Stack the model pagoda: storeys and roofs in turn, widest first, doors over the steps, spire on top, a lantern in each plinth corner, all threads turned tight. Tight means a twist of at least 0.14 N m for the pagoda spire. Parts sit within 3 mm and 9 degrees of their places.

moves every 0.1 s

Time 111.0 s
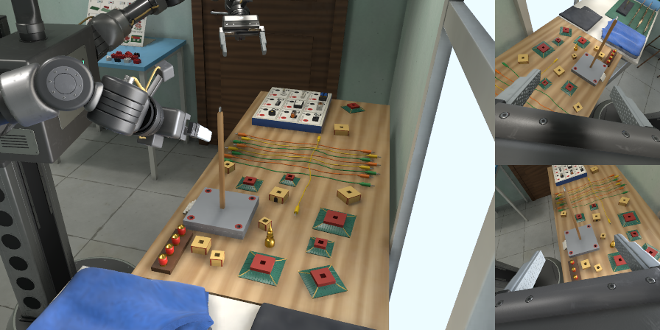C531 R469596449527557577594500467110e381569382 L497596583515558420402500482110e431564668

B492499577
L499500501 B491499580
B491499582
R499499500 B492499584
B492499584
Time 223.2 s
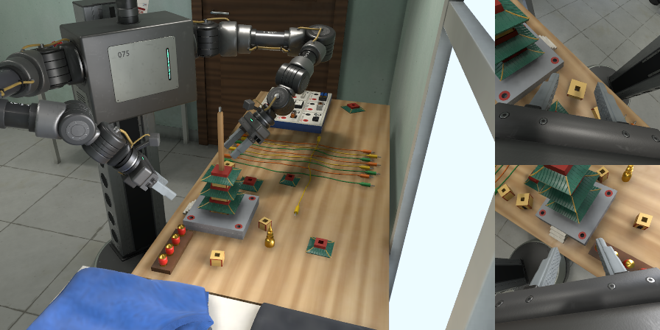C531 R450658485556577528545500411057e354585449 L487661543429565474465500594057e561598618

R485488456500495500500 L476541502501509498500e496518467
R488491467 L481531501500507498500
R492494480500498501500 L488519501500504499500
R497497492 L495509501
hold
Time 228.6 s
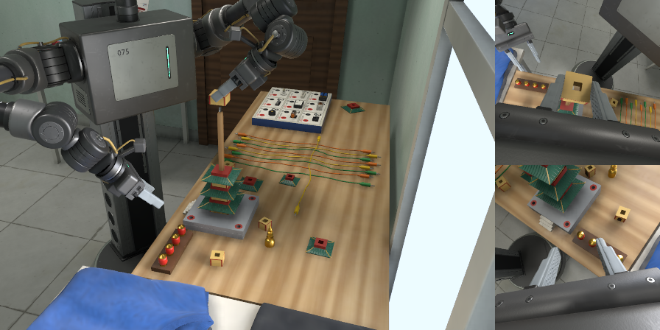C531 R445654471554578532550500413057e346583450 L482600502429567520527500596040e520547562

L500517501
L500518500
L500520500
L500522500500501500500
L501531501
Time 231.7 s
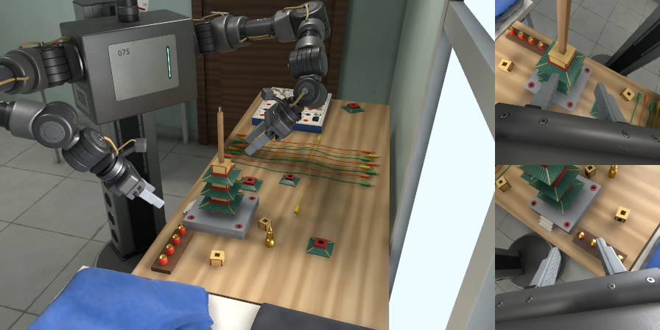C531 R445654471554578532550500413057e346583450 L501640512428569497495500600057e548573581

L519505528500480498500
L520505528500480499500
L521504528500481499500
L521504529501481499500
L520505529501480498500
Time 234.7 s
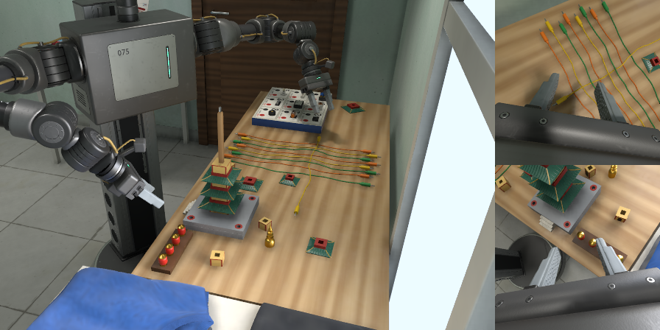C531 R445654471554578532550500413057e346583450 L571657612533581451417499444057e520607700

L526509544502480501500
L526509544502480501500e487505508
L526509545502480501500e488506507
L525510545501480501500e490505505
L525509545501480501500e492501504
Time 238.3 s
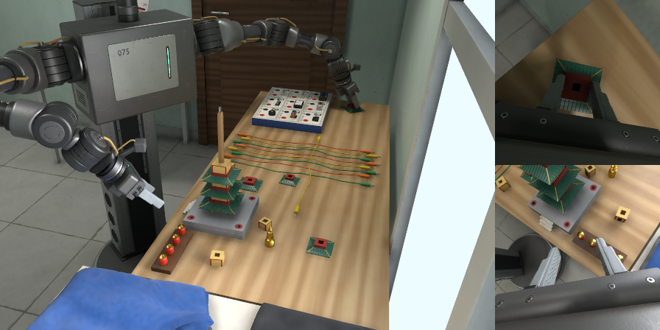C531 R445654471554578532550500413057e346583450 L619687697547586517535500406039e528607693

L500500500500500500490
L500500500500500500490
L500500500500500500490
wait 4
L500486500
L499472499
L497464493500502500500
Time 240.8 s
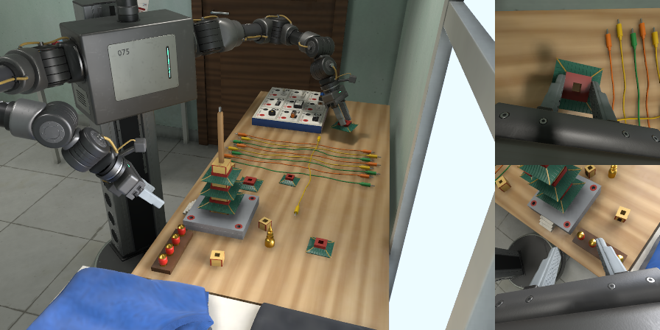C531 R445654471554578532550500413057e346583450 L593674621542586470442501419039e529605693

L482501443500521500500
L483501444499520501500
L483501444499520501500
L483501444500521500500
L484500444500521500500
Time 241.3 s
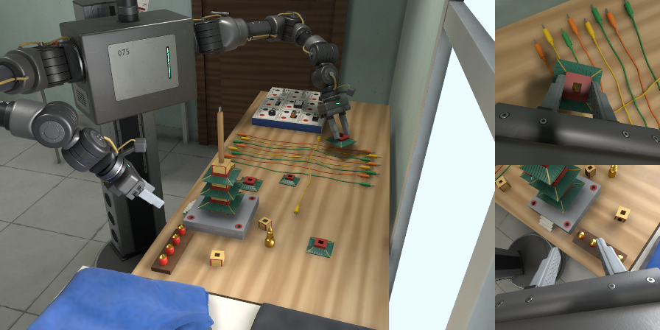C531 R445654471554578532550500413057e346583450 L584674592529586458417501445039e542599679

L485500445500520500500
L486500443500521500500
L487501444500521500500
L488500444500520500500e521487452
L488500444500520500500e519487449
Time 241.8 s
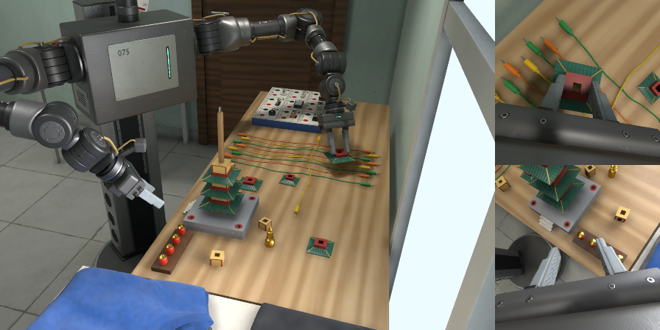C531 R445654471554578531550500413057e346583450 L577675564512586450403500478039e554593657

L488500444500521500500e516488446
L488501445500520501500
L489500445500520500500
L489500444500520500500
L489506447501520500500
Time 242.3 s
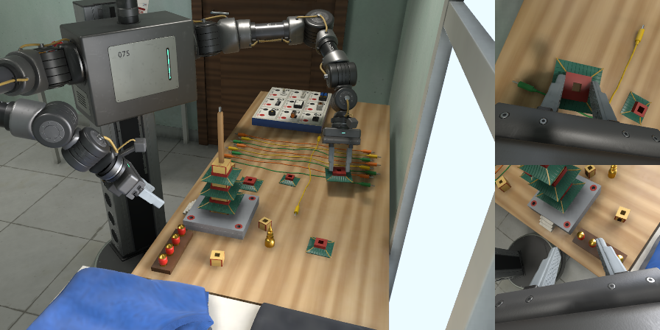C531 R445654471554578531550500413057e346583450 L571675535493586450401500514039e560589628

L490512452501518500500
L494519469500511499500
L498524487
L500522500499500500500
L500516502
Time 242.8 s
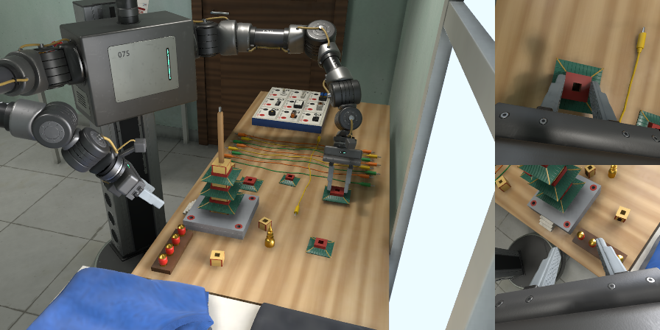C531 R445654471554578532550500413057e346583450 L569685525486587452404500527039e560594611

L500508501500500500500
hold
hold
hold
hold
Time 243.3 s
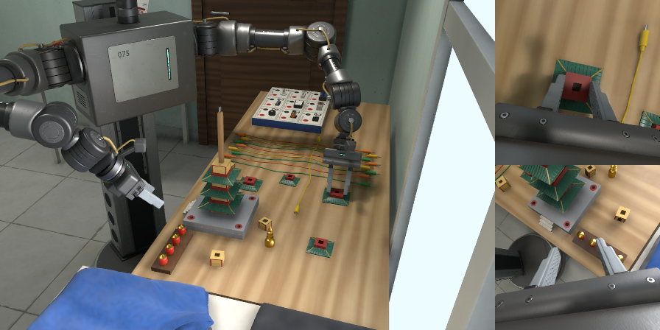C531 R445654471554578532550500413057e346583450 L569686525486587452404500527039e560595610

L500501500500500500517
hold
hold
hold
L500494500
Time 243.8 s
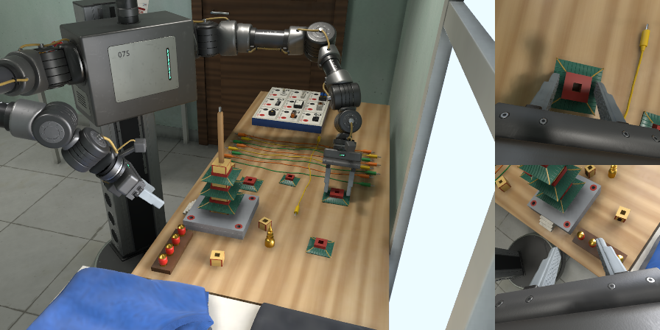C531 R445654471554578532550500413057e346583450 L569687525486587452404500527056e560595610

L500484500
L500474500499500500500
L500469500498500500500
L500474500496500501500
L500485500492500503500
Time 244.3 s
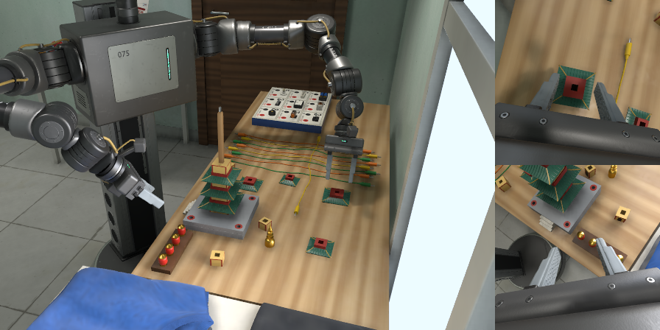C531 R445654471554578532550500413057e346583450 L569675524486584448404500527056e560590615

L500497500490500503500
L501502500491500503500
L500502500494500502500
hold
hold
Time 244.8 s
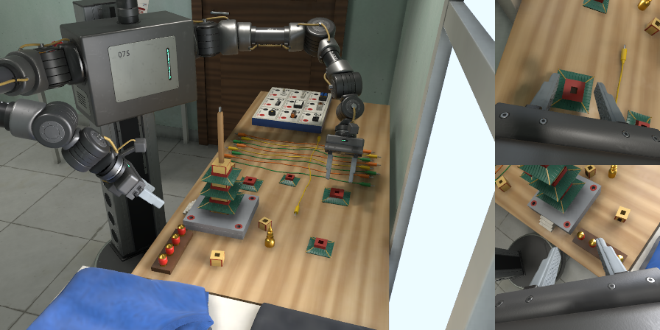C531 R445654471554578532550500413057e346583450 L569675524483578439404500527056e561594621

hold
hold
L500513500
L500525500
L499530501
L500524500
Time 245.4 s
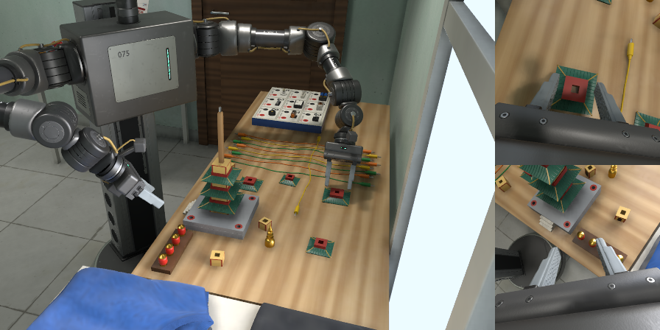C531 R445654471554578532550500413057e346583450 L569683524483578440404499527056e561598619

L500514500
hold
hold
L500500500500500499460
L500500500500500499460
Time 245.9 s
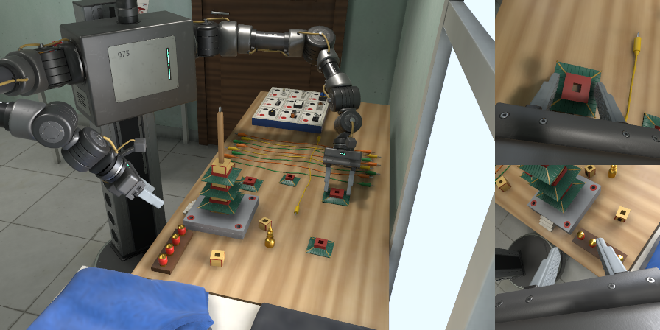C531 R445654471554578532550500413057e346583450 L569686524483578440404500527056e560600618

L500500500500500500460
L500499500500500500460
L500500500500500500490
L499500500500500500490
L499500501500500500490
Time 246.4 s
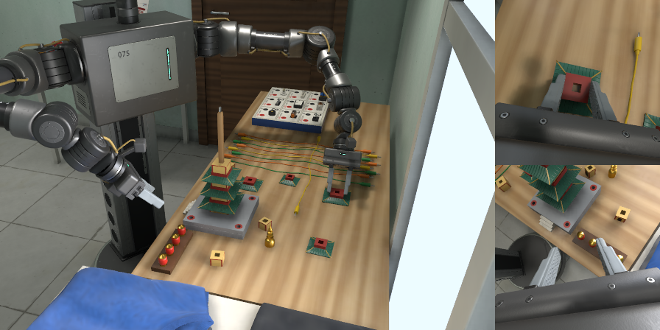C531 R445654471554578532550500413057e346583450 L569686524483578440404500527039e561600618

hold
hold
hold
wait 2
L500486500
L500472499
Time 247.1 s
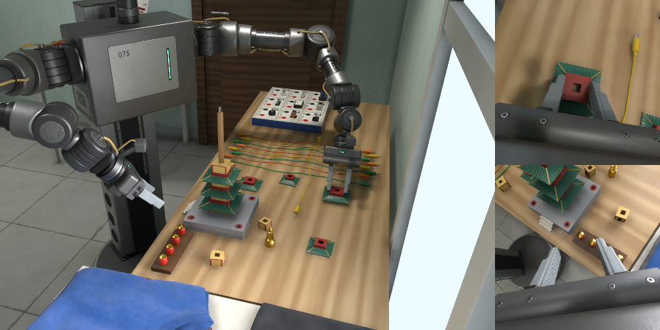C531 R445654471554578532550501413057e346583450 L569683524483578439404500527039e561599619

L498462499
L493460498e500475507
L485458495500501501500
L477457491
L471456489501502500500
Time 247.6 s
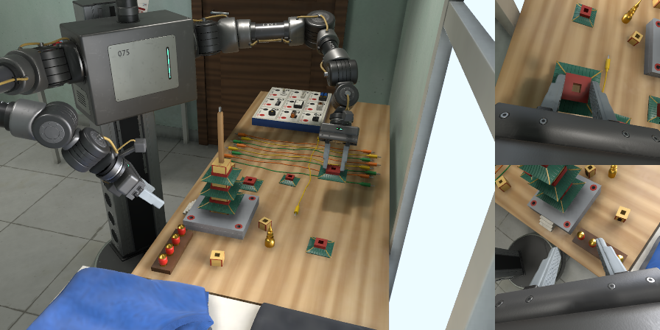C531 R445654471554578532550501413057e346583450 L562662522482578440404500528039e560588622

L468454488
L466454488500503500500
L467454488
L467454488500502500500e494473491
L466454488501502500500e492469489
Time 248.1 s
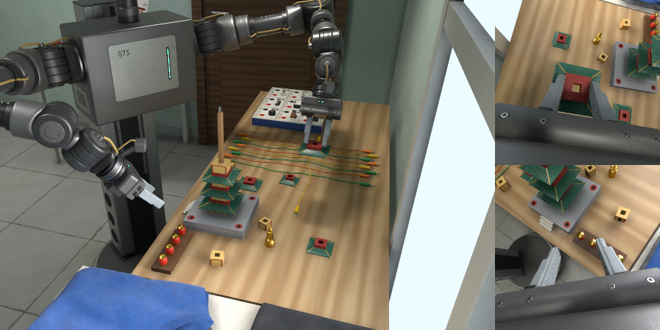C531 R445654471554578532550500413057e346583450 L545639516481578441405500531039e558576620

L466454488501503500500
L466453487
L466454488500502500500
L464455488
L462457487
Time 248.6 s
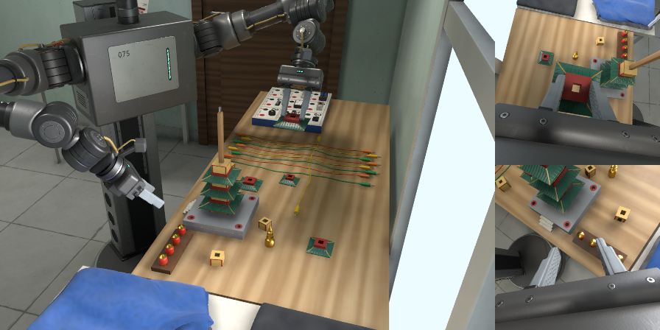C531 R445654471554578532550500413057e346583450 L530618511479578441406501534039e554562613

L459460487500501500500
L456464487e483471481
L454468488500500501500
L451474488500498501500
L448480488500497500500
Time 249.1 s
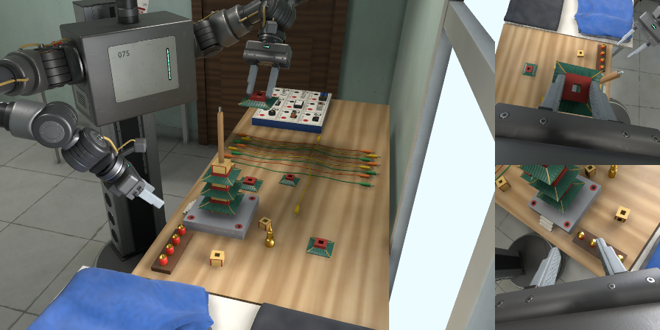C531 R445654471554578532550500413057e346583450 L505600504480578441405500533039e545548603

L446488488499497500500
L448494490499497500500e478481473
L459500493499497501500e481485478
L470502496499497501500e485490483
L485502498
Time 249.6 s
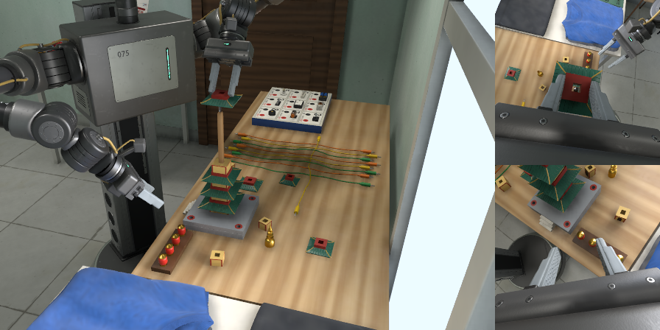C531 R445654471554578532550500413057e346583450 L483598500483578439404500528039e535540591

hold
hold
hold
hold
L500507500
L500514500500499500500
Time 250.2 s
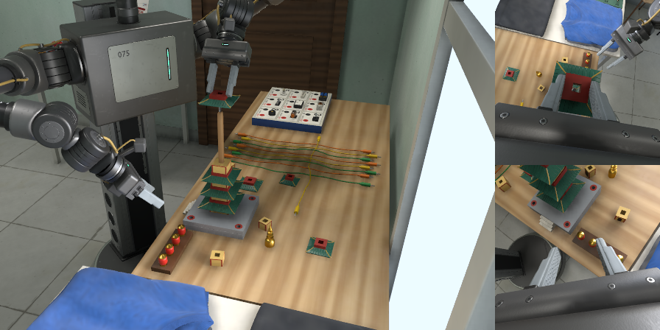C531 R445654471554578532550500413057e346583450 L483599500482577439404500528039e534540590

L501519500
L501520500
L500522500
L499526500
L500536500
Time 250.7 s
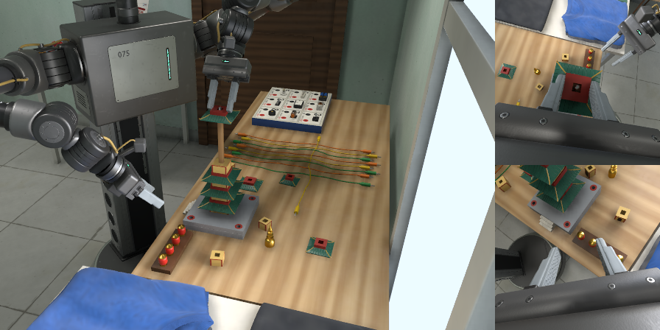C531 R445654471554578532550500413057e346583450 L483610500483577439404500527039e537545586

L500547500e507524484
L501553500
L500553500
L500545501
L500536501
